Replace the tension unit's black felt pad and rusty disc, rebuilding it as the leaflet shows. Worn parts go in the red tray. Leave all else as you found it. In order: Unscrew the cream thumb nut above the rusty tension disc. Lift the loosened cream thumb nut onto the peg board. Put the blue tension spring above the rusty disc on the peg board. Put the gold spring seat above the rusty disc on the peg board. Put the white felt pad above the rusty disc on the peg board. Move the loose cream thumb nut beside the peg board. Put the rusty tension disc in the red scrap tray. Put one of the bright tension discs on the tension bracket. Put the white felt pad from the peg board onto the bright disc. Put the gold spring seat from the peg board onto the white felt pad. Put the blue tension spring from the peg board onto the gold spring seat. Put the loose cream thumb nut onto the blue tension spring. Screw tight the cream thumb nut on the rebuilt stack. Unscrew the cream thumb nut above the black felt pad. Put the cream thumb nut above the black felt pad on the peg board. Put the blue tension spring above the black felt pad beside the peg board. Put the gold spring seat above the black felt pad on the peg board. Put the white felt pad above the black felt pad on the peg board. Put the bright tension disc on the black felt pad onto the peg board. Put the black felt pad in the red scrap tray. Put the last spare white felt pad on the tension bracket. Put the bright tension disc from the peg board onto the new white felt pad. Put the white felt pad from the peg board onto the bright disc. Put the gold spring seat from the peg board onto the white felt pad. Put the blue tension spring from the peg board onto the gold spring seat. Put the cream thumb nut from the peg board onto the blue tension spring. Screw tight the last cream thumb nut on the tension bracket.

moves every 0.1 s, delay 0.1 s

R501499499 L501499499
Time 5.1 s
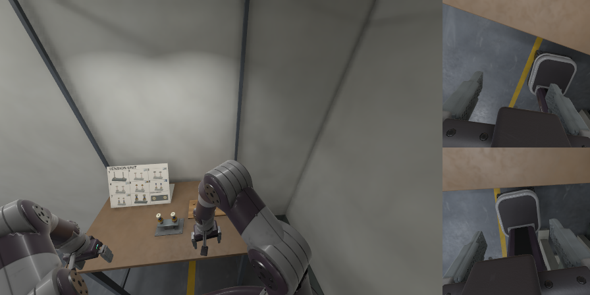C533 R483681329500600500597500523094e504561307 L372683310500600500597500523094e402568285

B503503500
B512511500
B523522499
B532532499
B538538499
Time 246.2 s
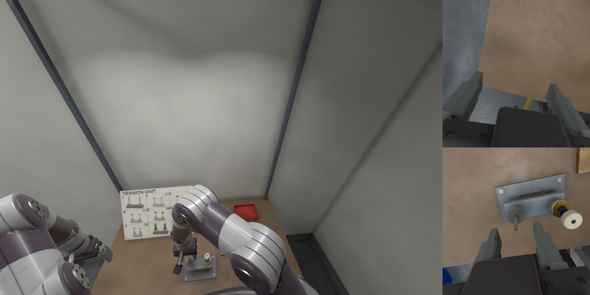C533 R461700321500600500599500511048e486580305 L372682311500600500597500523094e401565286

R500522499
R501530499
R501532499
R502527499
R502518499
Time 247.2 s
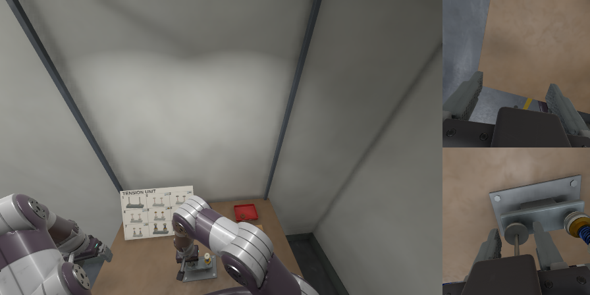C533 R461717321500600500599500511046e482595308 L372682311501600500597500523094e401565286

hold
hold
R501499499500500500493
R501499499500500500504
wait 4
R501485499
R501470499
R501459499
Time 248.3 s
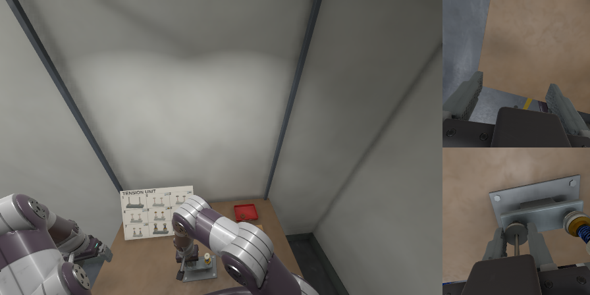C533 R461715321500600500599500511033e482593308 L372682310501600500597500523094e401565286

R504456501
R518465509
R533479518
R543492524
R547499526
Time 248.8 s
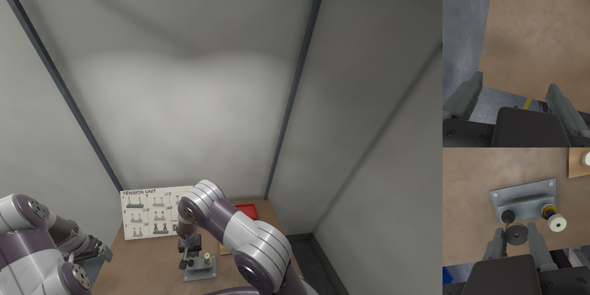C533 R468697325499600500599501511033e491577308 L372682311501600500597499523094e401565286

R547503526
R547506526
R547508525
R547509525
R546511526
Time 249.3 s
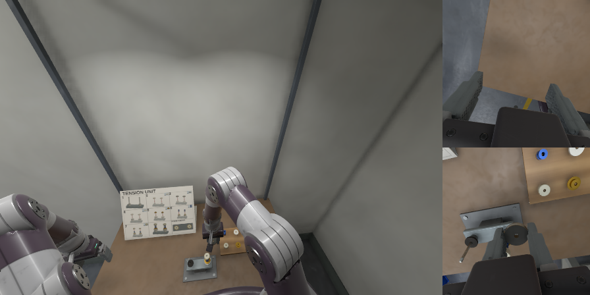C533 R492699339499600499599501511033e506577320 L372682310501600500597499523094e400565286

R546513525
R546514525
R546515525
R545516524
R545518524
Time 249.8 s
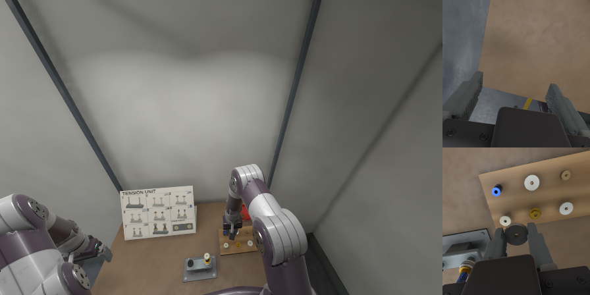C533 R515706354500600499599500511033e522584331 L372682310501600500597500523094e400565285

R544519524501500500500
R541520523
R534517518
R524512513
R513506506
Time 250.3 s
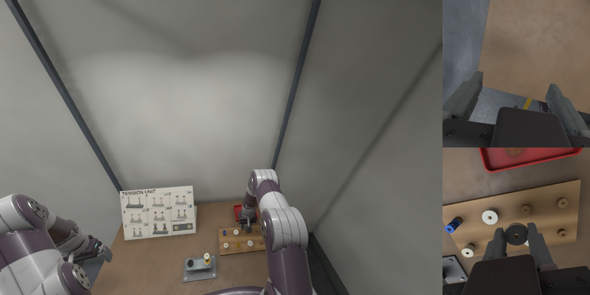C533 R536716366499600499599501511033e538595339 L372682310500600500597500523094e400565285

hold
hold
hold
R500508499
R501517499
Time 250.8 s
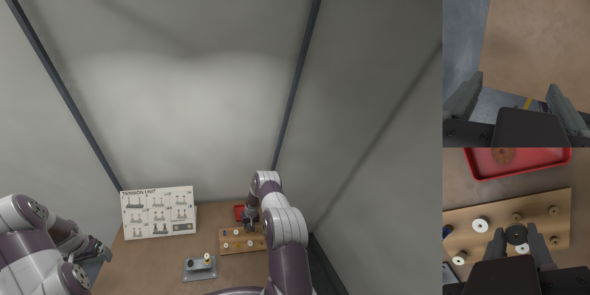C533 R539718368500600500599500511033e540597340 L372682310501600500597500523094e400565285

R501522499
R501521499
R500515499
R500509499
R500507499
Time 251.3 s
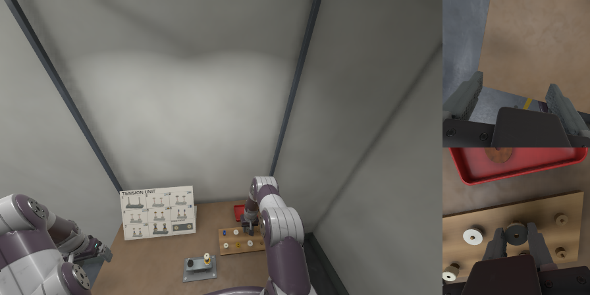C533 R539728367500600500599500511033e540606341 L372682310500600500597500523094e400565285

R501507499500500500515
R501504499500500500511
hold
hold
hold
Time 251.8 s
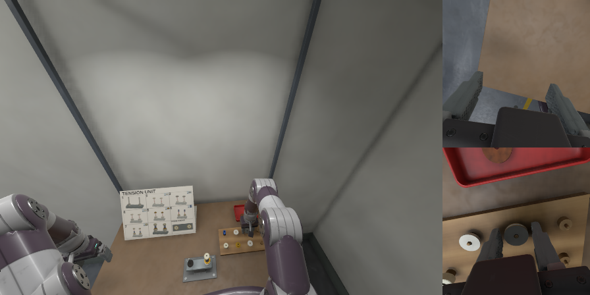C533 R539731367500600500599500511044e540609342 L372682310500600500597500523094e400565285

hold
R500490499
R499481499
R491474494
R481471487
R470470481
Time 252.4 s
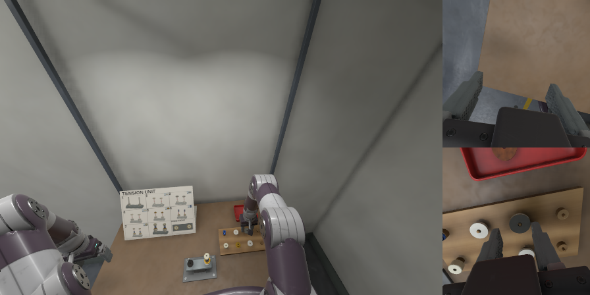C533 R536723366500600500599500511044e538602341 L372682310500600500597500523094e400565285

R462471477
R458473474
R457475474
R457478473
R456480473
